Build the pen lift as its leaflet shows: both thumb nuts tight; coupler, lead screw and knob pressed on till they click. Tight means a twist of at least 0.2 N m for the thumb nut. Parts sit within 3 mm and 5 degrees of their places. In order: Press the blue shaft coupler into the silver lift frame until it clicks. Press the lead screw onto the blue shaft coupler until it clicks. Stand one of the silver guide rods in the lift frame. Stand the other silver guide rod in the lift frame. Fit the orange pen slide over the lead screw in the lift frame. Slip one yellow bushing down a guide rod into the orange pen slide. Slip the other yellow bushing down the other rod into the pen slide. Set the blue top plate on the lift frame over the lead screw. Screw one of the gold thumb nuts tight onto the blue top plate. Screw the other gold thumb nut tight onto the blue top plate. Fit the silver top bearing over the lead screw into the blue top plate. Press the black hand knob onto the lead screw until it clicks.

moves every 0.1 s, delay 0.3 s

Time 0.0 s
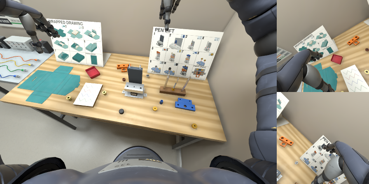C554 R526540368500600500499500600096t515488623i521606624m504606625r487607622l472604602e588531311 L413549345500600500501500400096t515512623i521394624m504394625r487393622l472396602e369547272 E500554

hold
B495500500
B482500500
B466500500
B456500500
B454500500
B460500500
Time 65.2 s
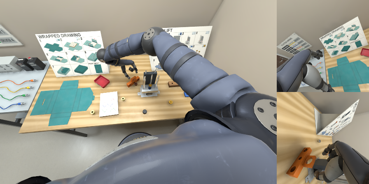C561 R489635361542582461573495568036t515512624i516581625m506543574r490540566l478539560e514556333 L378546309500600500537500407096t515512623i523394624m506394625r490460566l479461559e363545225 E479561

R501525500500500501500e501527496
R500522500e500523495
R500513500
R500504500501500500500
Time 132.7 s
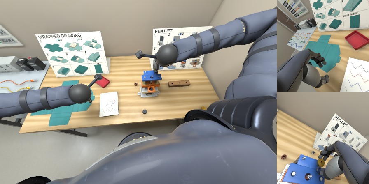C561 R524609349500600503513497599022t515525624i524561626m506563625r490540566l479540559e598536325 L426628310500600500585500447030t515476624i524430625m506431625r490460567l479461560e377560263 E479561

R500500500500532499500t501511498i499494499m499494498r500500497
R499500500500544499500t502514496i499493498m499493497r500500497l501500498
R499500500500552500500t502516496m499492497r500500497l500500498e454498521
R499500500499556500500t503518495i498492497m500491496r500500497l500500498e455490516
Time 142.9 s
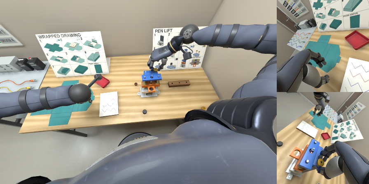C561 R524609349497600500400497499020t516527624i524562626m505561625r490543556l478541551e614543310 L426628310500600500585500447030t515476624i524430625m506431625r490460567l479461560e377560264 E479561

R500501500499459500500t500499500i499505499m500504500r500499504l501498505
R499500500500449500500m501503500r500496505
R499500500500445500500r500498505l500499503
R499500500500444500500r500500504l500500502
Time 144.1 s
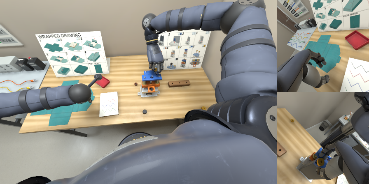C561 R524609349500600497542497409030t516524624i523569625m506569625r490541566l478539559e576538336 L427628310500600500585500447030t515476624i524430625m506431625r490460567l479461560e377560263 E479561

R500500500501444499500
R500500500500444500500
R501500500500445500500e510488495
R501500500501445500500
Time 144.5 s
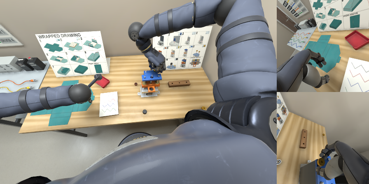C561 R524609349502600499596497472030t516524624i523569625m506569625r490540566l479539560e567532338 L427628310500600500585500447030t515476624i524430625m506431625r490460567l479461560e377560264 E479561

R500499499500445500500
R500499499500445500500
R500500499500445500500e552514482
R501500499500446500500e559524475
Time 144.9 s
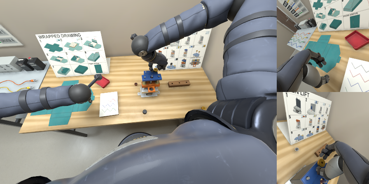C561 R524609349502600501584497555030t516524624i523569625m506569625r490540566l479539560e572528336 L426628310500600500585500447030t515476624i524430625m506431625r490460567l479461560e377560263 E479561

R502500500501464501500 L501500500
R501500500501486501500
hold
R498500501
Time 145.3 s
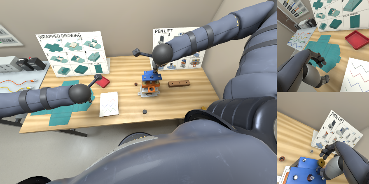C561 R524609349501600502518497598030t516524624i523569625m506569625r490540566l479539560e592532328 L426628310500600500585500447030t515476624i524430625m506431625r490460567l479461560e377561263 E479561

Rt499502500i500499500m500498500
Rt499504500i500496500m500496500
Rm500496500
Rt500504500i500496500m500496500
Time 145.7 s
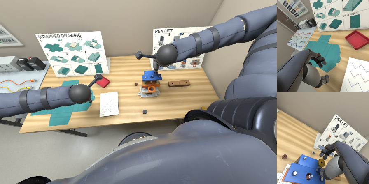C561 R524609349501600503512497599030t516524624i523569625m506569625r490540566l479539560e597534325 L427629310500600500585500447030t515476624i524430625m506431625r490460567l479461560e378561264 E479561

Rt500499500i500496500m500496500
Rm500496500
Ri500496500m500501500
Ri500496500m500501500
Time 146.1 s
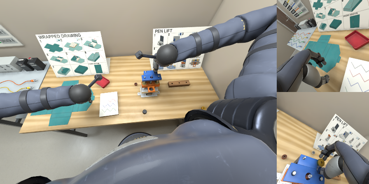C561 R524609349500600503513497599023t515527624i523565625m506564625r490540566l479539560e597534325 L426629310500600500585500447030t515476624i524430625m506431625r490460567l479461560e377561264 E479561

Ri500496500
Rt500504500i500500499m500499500
Rt501509498i499498499m500496499r500500498l500500498
Rt501511498i499497499m500495499r500500497l500500497
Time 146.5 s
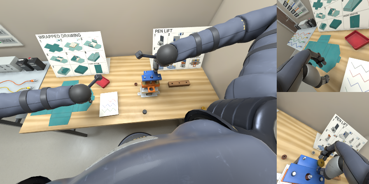C561 R524609349500600503513497599022t515525624i524561625m507563625r490540566l479539560e597534325 L426629310500600500585500447030t515476624i524430625m506431625r490460567l479461560e377561263 E479561

R500500500500501500500i499496499m499495498l501500497
R500500500500513500500t501511497i499494498m499494497r500500497l501500497
R500500500500528500500t501513496i499493498m499493497r500500497
R500500501500541500500l500500498
R500500501500551500500t501514496i499492498m500493498r500500497l500500498e455500521
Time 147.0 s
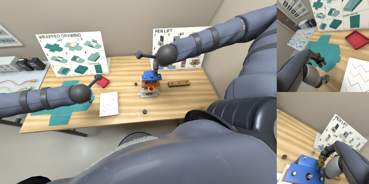C561 R524609349500600503513497599019t515528624i523561625m506562625r490540563l479539557e596534325 L427629310500600500585500447030t515476624i524430625m506431625r490460567l479461560e377561264 E479561

R500500500500555499500t502517495m500493497l500500498e457501518
R500500500499556499500t502519494i499492497m500491496r500501497l500501498e462495512
R499500500500556500500t503521494i498490497m500490496l500501498
R499500500500556500500
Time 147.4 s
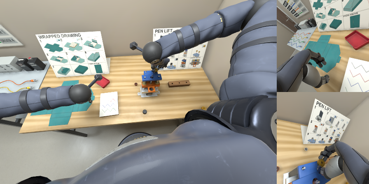C561 R524609349501600502566497575018t514528624i523560625m506561625r490540560l479539554e581533334 L427628310500600500585500447030t515476624i524430625m506431625r490460567l479461560e377560264 E479561

R500500500499556501500r499501498l500501499
R500500500500556501500t502519494i498489496m499488495
R499500500500556500500
R499500500500556500500r500502499l500501499
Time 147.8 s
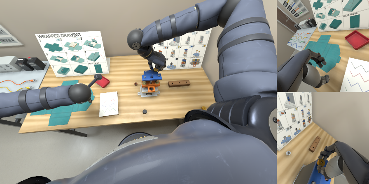C561 R524608349503600500600497498017t514529624i524560625m506562625r490541558l479540552e569534338 L427628310500600500585500447030t515476624i524430625m506431625r490460567l479461560e377560264 E479561

R499500500500555501500
R499500500501555501500
R499500500501556501500e533502488
R499500501500556501500
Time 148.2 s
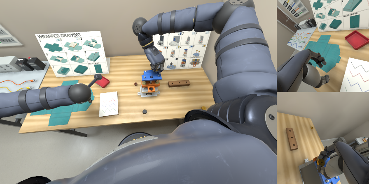C561 R524608349503600498572496430017t515530624i524561626m506562625r490542556l478541551e572539338 L426628310500600500585500447030t515476624i524430625m506431625r490460567l479461560e377560263 E479561

R499500501500556501500
R499500501501556501500
R499500501501556500500
R500500501501555500500
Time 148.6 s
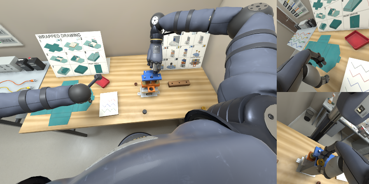C561 R524609349501600497494497400017t515529624i524561626m506562625r490543556l478542550e585542333 L426628310500600500585500447030t515476624i524430625m506431625r490460567l479461560e377560264 E479561

R500500501501552501500e536500467
R500500501501549501500
R499500501501538501500
R499500501501519501500
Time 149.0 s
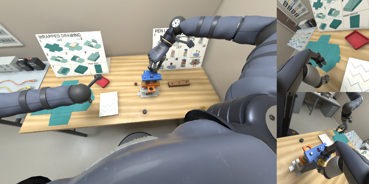C560 R524609349499600498415498448017t516529624i524561626m505561625r490543556l478542550e604543320 L426628310500600500585500447030t515476624i524430625m506431625r490460567l479461560e377560264 E479561

Rt499517495i498490496m500492496
Rt499519494m500491496
Rt499520494i498489496
Rt500511497i499494498m500495498
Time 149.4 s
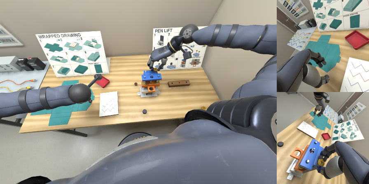C560 R524609349497600499400497500017t516529624i524560625m505561625r490543556l478542550e614544311 L426628310500600501585500447030t515476624i524430625m506431625r490460567l479461560e377560264 E479561

Rt500501500i500499500m500499500
R500500502500498499500t500499500i500502500m500501500
Rt500498500i500503500m500503500
R501500501501492500500t500497500i500503500m500504500
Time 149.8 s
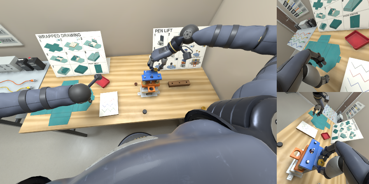C560 R524609349497600500400497501017t515528624i524560625m506561625r490543556l478542550e614544311 L426628310500600501585500447030t515476624i524430625m506431625r490460567l479461560e377560264 E479561

R501500500500478500500t500496500i500506500m500506500r500499502l500499501
R500501499500463500500t500498500i500506500m500505500r500498504l500499503
R499501500500452500500t499500500r500497505l501498506
R499500500500446500500t500501500i500501500r500499506l500499504e460495535
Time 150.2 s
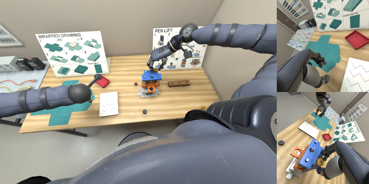C561 R524608349497600500401497490025t515525624i524564626m506564625r490543556l478542551e613543311 L427628310500600500585500447030t515476624i524430625m506431625r490460567l479461560e377560264 E479561

R499499500500444500500
R499499500500444499500t500501500r500501503l500500502
R500500499500444499500r500500502
R500500499500444499500r500500502
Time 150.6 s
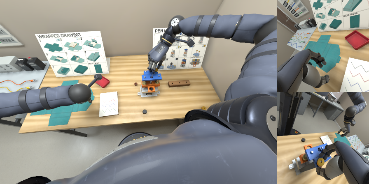C561 R524609349497600498434497425030t515524624i524569625m506568625r490541562l478540556e601542323 L427628310500600500585500447030t515476624i524430625m506431625r490460567l479461560e377560263 E479561

R500500500500444499500l501500502e461493516
R500501500501444499500r500499501
R500500500501445499500r500499501e471488508
R500500500501445499500l500499501e476481504
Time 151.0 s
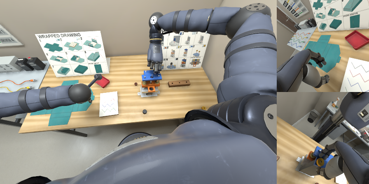C561 R524608349499600497513497401029t515525624i524569625m506569625r490541565l478540558e583542334 L427628310500600500585500447030t515476624i524430625m506431625r490460567l479461560e377560263 E479561

R501499500501444499500e483480501
R501499500501444499500e488476498
R500500500501444499500
R500500499500445499500
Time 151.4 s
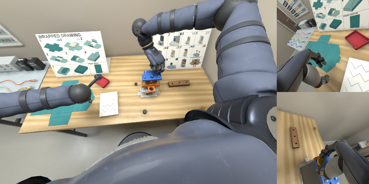C561 R524609349501600498583498445029t515525624i524569625m506569625r490540566l479539559e570536338 L427628310500600500585500447030t515476624i524430625m506431625r490460567l479461560e377560264 E479561

R500500499500445500500e514487493
R501500500500445500500e524491491
R501499500500445500500
R500499499500445500500e547510485
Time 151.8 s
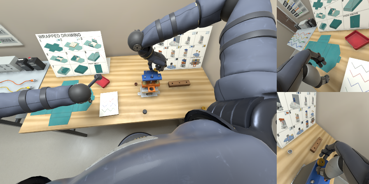C561 R524609349503600501596497527029t515525624i524569625m506569625r490540566l478539560e568529337 L427628310500600500585500447030t515476624i524430625m506431625r490460567l479461560e377560264 E479561

R500500499500445501500e560523477
R501500500501456501500e555527475
R501500500501478500500
hold
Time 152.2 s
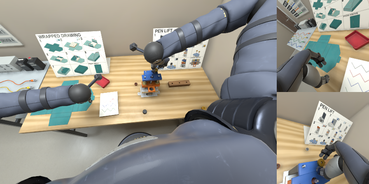C561 R524609349502600502552497586029t515525624i524569625m506569625r490540566l478539560e583528332 L427628310500600500585500447030t515476624i524430625m506431625r490460567l479461560e377560264 E479561

R499500501500500500500
hold
R501500500
Rt500505500i500495500m501495500
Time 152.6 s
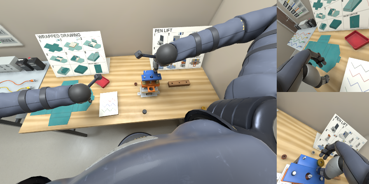C561 R524608349501600503513497599029t515525624i524569625m506569625r490540566l478539560e597535325 L426628310500600500585500447030t515476624i524430625m506431625r490460567l479461560e377560263 E479561

hold
Rt500505500i500495500m500495500
Rt500500499i500495500m500495500
Ri500495500m500495500
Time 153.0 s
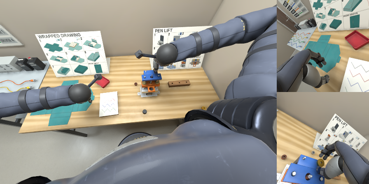C561 R524608349500600503513497599025t515526625i524566625m506566625r490540566l478539560e597535325 L426628310500600500585500447030t515476624i524430625m506431625r490460567l479461560e377560264 E479561

Ri500494500m500500499
Rt500503499i499498499m500498499
Rt501513498i499496498m500495498r500500498l501500498
Rt501518496i498494497m499492497r500500497
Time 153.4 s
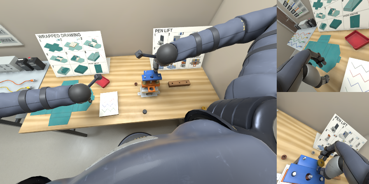C561 R524608349501600503514497599021t515526624i524561626m507562626r490540566l478539560e597535325 L427628310500600500585500447030t515476624i524430625m506431625r490460567l479461560e377560264 E479561

Rt501516496r500500497l501501497
R500500500500507500500i499493498m499492497r500500497
R500500500500521500500r500500497l501500497
R500500500500536500500r500500497l500500498
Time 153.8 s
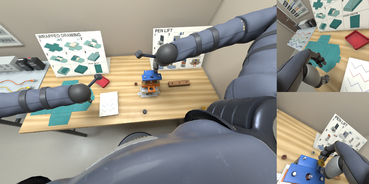C561 R524608349501600503514497599018t515528624i524560625m506562625r490540564l479539558e597535325 L427628310500600500585500447030t515476624i524430625m506431625r490460567l479461560e377560264 E479561

R500500501500548500500
R500500500500554500500r500500497l500500498e456500520
R500500499500555500500t501517495i498493497m500490496l500501498e457488514
R500500500500555500500t502519494i498492497m500489495r500501498l500501498e463488509
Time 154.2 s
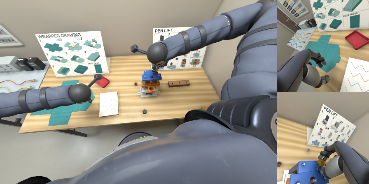C561 R524609349501600503543497590018t515528624i524560625m506562625r490540561l479539555e588534330 L426628310500600500585500447030t515476624i524430625m506431625r490460567l479461560e377560264 E479561

R499500500500556500500t502521494i498490497m500488495r500501498l500501498
R499500499499556500500
R500500500499556501500t502520494r499501499l500501499
R500500500500556501500m499487494
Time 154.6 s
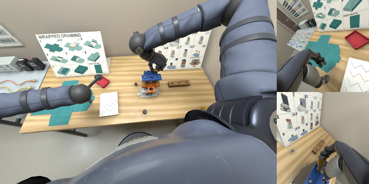C561 R524609349503600501598497517017t515529624i524560625m506562625r490540558l479541552e571532337 L427629310500600500585500447030t515476624i524430625m506431625r490460567l479461560e377561264 E479561

R499500499500555500500
R499500500500555500500r500502499
R499500500500556501500
R499500500501556501500e532504489
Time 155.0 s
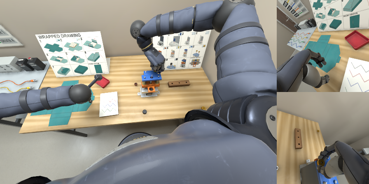C561 R524609349503600498577497436017t515529624i524560626m506562626r490541557l478542551e569537338 L426628310500600500585500447030t515476624i524430625m506431625r490460567l479461560e377561263 E479561

R499500500501555501500
R498500501501555501500
R499500501501556501500e544502476
R499500501501556501500
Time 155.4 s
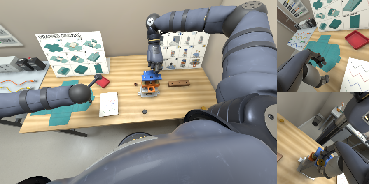C561 R524609349501600497513497401017t516529624i524560626m506562625r490543556l478542551e579541335 L426628310500600500585500447030t515476624i524430625m506431625r490460567l479461560e377560264 E479561

R499500501501556501500
R499500502501554501500
R499500502501551501500
R499500502501545501500
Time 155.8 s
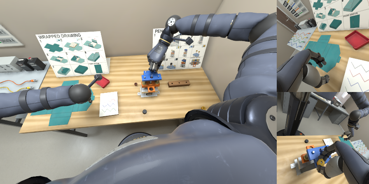C560 R524609349499600498426498433017t516529624i525560626m506562625r490543556l478542551e598542326 L426628310500600501585500447030t515476624i524430625m506431625r490460567l479461560e377560264 E479561

R499499501501526501500e513499484
R499499501501509501500
hold
Rt508520494i497490496
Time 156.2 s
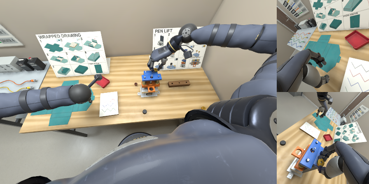C560 R524609349497600499400497497016t511530624i525560626m506561625r490543556l478542551e613544312 L426628310500600501585500447030t515476624i524430625m506431625r490460567l479461560e377560264 E479561

Rt506515496i498492497m500492497
R500499501500499499500t502505499i499497499m500497499
Rt500499500i500501500m500501500
R500500501500498500500t500498500i500502500m500502500
R501500501501496500500t500497500i500503500m500503500
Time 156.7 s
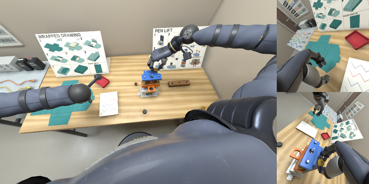C560 R524609349496600500400496501016t511529624i524560626m506561625r490543556l478542551e614543310 L426628310500600501585500447030t515476624i524430625m506431625r490460567l479461560e377560264 E479561

R501500500501485500500t500497500i500504500m500504500
R500500500500471500500t502497500i500508500m500505500r500498504l501498502
R499501500499459499500t503499500i499507499m500504500r500499504l501497503
R499501500500451499500t503500500i499503499m500503500r500498507l500498505
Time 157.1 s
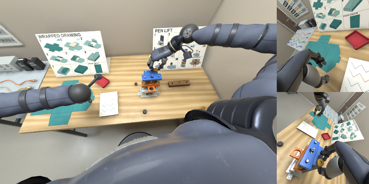C561 R524608349497600500400497497022t511526624i525563626m506563625r490543556l478542551e614543311 L427628310500600500585500447030t515476624i524430625m506431625r490460567l479461560e377560264 E479561

R499500500500448500500i499500500
R499500500500451500500t501501500r500500504l500500502e460494529
R500500499499470500500r500500502l501500502
R500499499500490499500t501500500r500500502
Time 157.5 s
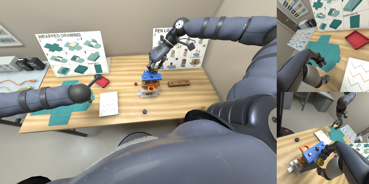C561 R524609349498600499413498451030t513524624i524570625m506568625r490541559l479539554e603542321 L426628310500600500585500447030t515476624i524430625m506431625r490460567l479461560e377560264 E479561

R501500499500498499500l501500502
Rr500500501l500500502
Rr500500501
hold
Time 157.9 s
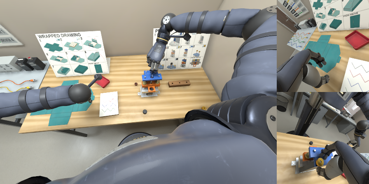C561 R524608349498600497453497412030t514525624i524569626m506569625r490540565l479539558e593541329 L427628310500600500585500447030t515476624i524430625m506431625r490460567l479461560e378560263 E479561

R500500500
R500500500
hold
R499500500
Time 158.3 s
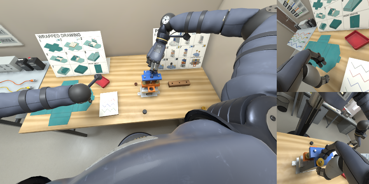C561 R524609349499600497453497412030t515524624i524569626m506569625r490540566l479539559e592541329 L427628310500600500585500447030t515476624i524430625m506431625r490460567l479461560e377560263 E479561

hold
hold
hold
Rt500505500i500494500m500495500
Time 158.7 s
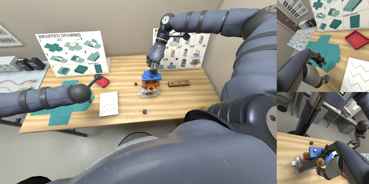C561 R524609349499600497453497412030t515524624i524569626m506569625r490540566l478539559e592541329 L426628310500600500585500447030t515476624i524430625m506431625r490460567l479461560e377560263 E479561

hold
Ri500494500m500495500
Rt500501500i500494500m500495500
Rt500499500i500499500m500495500
Rm500495500
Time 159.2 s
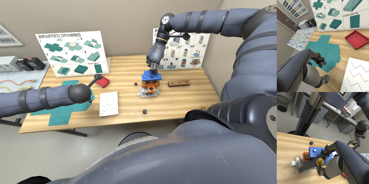C561 R524609349499600497453497412023t515528624i524565626m506565625r490540566l478539559e592541329 L426628310500600500585500447030t515476624i524430625m506431625r490460567l479461560e377560264 E479561

Rt500502500i499496499m500499500
Rt501514496i499490497m500495497r500500499l500500499
Rt502524492i498485495m500490494r500500497l501500497
Rt502524492i498485495m499489495
Rt503523492i497484495r500500497l501501497
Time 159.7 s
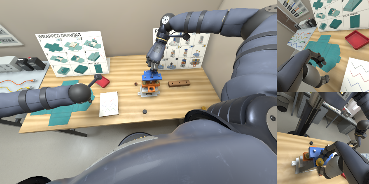C561 R524608349499600497453497412020t515527625i524564626m506560626r490540566l478539559e592541329 L427628310500600500585500447030t515476624i524430625m506431625r490460567l479461560e377560264 E479561

Rt503526490i496483494m499489495r500500497l501501497
Rt504529488i496481493m500489494r500500497
Rt504530488i496480492r500500497l500500498
Rm500488494r500500497l500500498
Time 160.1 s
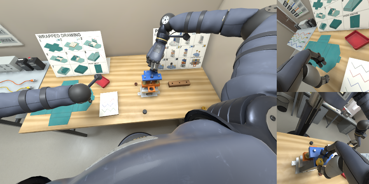C561 R524609349499600497453497412015t515530624i525562626m505558624r490540563l479539556e592541329 L427628310500600500585500447030t515476624i524430625m506431625r490460567l479461560e377560264 E479561

Rt504531487i496479492l500500498
Rr500501498l500501498
R501500499500504500500r500501498
R501500499500511500500
R501499499500516500500
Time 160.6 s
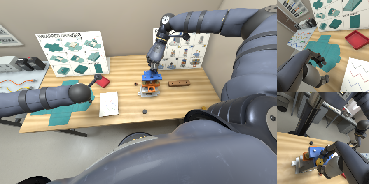C561 R524609349499600497453497412015t515530624i524562626m505558624r490540559l479540553e592541329 L427628310500600500585500447030t515476624i524430625m506431625r490460567l479461560e377560263 E479561

R501499499500518500500t506532487r499501499l500501499
R501500498501514500500
R501500499501507500500t510532486r499501499l500501500
hold
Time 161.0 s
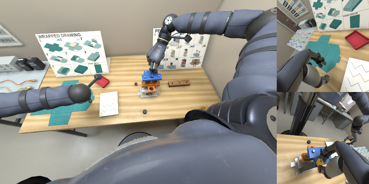C561 R524609349498600497441497420015t512530624i524561626m505558625r490541557l479541551e596541327 L427628310500600500585500447030t515476624i524430625m506431625r490460567l479461560e377560263 E479561

hold
Rt512532486r500501500
R501499499500503500500
R500499499500508500500t513532486
